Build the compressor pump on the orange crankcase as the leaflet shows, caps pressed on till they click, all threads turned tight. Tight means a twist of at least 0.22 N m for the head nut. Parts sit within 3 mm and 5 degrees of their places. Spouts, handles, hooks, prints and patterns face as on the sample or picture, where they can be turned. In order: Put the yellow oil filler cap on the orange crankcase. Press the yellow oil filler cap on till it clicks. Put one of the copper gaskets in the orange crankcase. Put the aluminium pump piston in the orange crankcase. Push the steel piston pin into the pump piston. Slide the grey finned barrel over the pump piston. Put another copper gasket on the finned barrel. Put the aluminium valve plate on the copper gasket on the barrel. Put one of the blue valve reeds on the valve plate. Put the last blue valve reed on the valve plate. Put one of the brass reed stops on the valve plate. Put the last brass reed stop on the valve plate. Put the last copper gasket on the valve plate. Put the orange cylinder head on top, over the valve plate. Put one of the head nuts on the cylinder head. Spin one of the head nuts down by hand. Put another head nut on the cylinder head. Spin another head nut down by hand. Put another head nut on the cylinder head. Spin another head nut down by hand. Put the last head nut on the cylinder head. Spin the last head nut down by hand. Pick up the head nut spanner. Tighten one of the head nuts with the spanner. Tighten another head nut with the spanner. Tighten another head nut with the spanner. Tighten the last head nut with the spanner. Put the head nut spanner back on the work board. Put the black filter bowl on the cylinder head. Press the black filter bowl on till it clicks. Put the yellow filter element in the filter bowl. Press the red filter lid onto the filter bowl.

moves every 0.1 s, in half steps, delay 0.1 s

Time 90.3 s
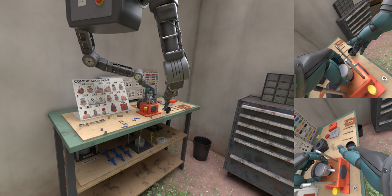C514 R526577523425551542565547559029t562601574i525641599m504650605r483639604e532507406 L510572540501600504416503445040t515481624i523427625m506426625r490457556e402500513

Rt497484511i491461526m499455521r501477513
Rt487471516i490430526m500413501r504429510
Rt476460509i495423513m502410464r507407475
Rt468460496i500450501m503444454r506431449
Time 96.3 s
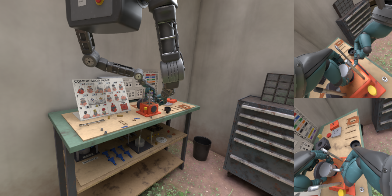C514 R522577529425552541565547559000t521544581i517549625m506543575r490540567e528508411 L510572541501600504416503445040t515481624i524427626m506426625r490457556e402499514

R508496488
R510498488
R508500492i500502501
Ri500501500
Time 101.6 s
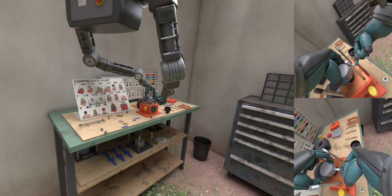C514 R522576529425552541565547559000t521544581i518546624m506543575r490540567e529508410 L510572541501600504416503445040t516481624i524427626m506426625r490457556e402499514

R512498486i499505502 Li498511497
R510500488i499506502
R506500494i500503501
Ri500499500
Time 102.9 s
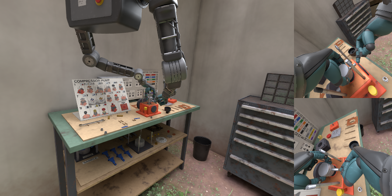C514 R523577527425551542565547560000t521544581i517547624m506543575r490540567e531507409 L510572541501600504416503445040t517481625i524427625m506426625r490457556e402499513

R496502506
R496500504
R498498504
R498498502
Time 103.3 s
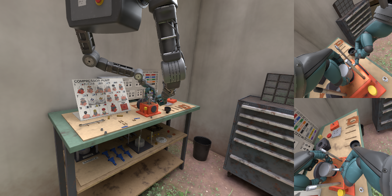C514 R522577528425551542565547560000t521544581i517547624m506543575r490540567e530508410 L510572541501600504416503445040t516481625i524427625m506426625r490457556e402499513

R500496502
R500496500
R500496500 Lt500479495
R500496500
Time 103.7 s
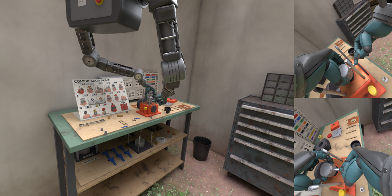C514 R522576529425551542565547560000t521544581i517547624m506543575r490540567e530508410 L510572541501600504416503445040t516481625i524427625m506426625r490457556e402499513

R500496500
R498498502
R496500504
R494500506
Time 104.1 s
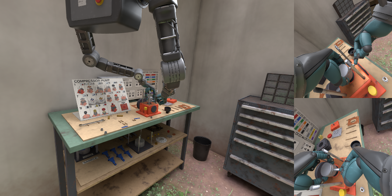C514 R522576529425551542565547559000t521544581i517547624m506543575r490540567e530508410 L510572541501600504416503445040t515481625i524427625m506426625r490457556e402499513

R496500506
hold
hold
hold
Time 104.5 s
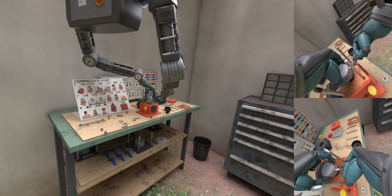C514 R521576530425551542565547560000t521544581i517547624m506543575r490540567e529508411 L510572541501600504416503445040t515481625i524427625m506426625r490457556e402499513

R496500504
R494500508
R492498510
R492498508
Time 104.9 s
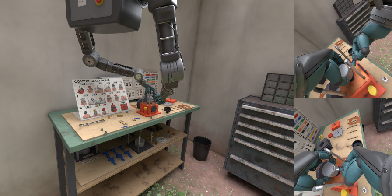C514 R520576531425551542565547560000t521544581i517547624m506543575r490540567e529508411 L510572541501600504416503445040t515481625i524427625m506426625r490457556e402499513

R492500508
R492500510
R492500510
R492500508
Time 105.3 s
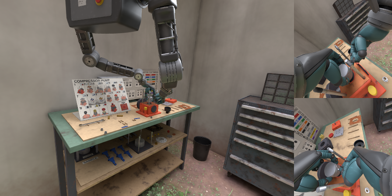C514 R518576532425551542565547560000t521544581i517547624m506543575r490540567e528508413 L510572541501600504416503445040t515481625i524427625m506426625r490457556e402499513

hold
R498500502
hold
hold
R504500498
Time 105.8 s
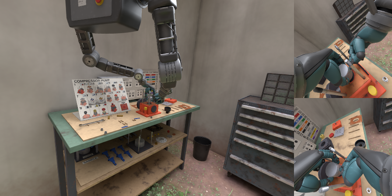C514 R517576533425551542565547560000t521544581i517547624m506543575r490540567e527508414 L510572541501600504416503445040t515481624i524427625m506426625r490457556e402499513

R508500492
R516500482
R523500475
R529498471
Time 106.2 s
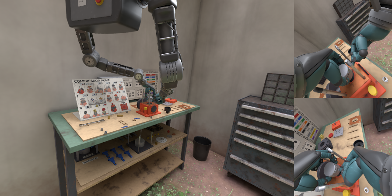C514 R520576531425551542565547560000t521544581i517547624m506543575r490540567e528508412 L510572541501600504416503445040t515481624i524427625m506426625r490457556e402499513

R531494467
R533488465
R533482463
R529482471
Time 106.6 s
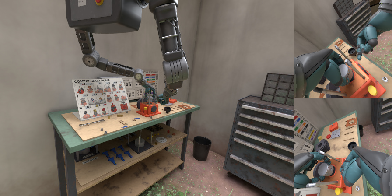C514 R526574524425551542565547560000t521544581i517547624m506543575r490540567e532507406 L510572541501600504416503445040t515481624i524427625m506426625r490457556e402499513

R519486478
R508492492
hold
R500500500
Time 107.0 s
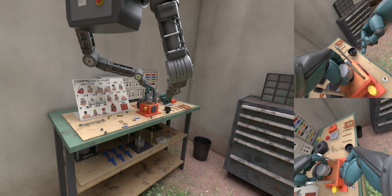C514 R529572520425551542565547560000t521544581i517547624m506543575r490540567e534506401 L510572541501600504416503445040t515481624i524427625m506426625r490457556e402499513

hold
L500500500t502484497i499508499m500508498
Lt500495499i500503499m500503499
Lt500501500i500499500m500499500
Lt500503500i500497500m500497500
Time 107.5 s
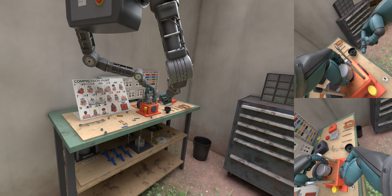C514 R529572520425551542565547560000t521544581i517547624m506543575r490540567e534506401 L510572541501600504416503445041t515482624i524426625m506426625r490457556e402499513

Lt500504500i499495500m500495500
Lt500508500i500491500m500491500r500502504
Lt500506500i500493500m500494500r500501505
Lt500503500i500496500r500501505
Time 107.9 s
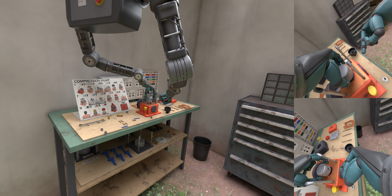C514 R529572520425551542565547560000t521544581i517547624m506543575r490540567e534506401 L510572541501600504416503445055t515488625i524419625m506418626r490458558e402499513

Lr500501505
Lr500501505
L500498500r500501504
L500486500
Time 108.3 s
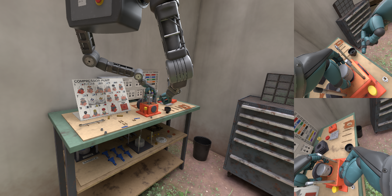C514 R529572520425551542565547560000t521544581i517547624m506543575r490540567e534506401 L510572541501600504416503445058t515490625i523417625m506417626r490459565e402499513

L500472500
L498452500
L500436500
L500426500e487486524
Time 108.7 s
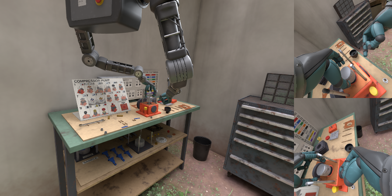C514 R529572520425551542565547560000t521544581i517547624m506543575r490540567e534506401 L510563541501600504417503445058t515490625i523417625m506417626r490460566e400498515

L500426500
L500434500
L500446500
L500462500
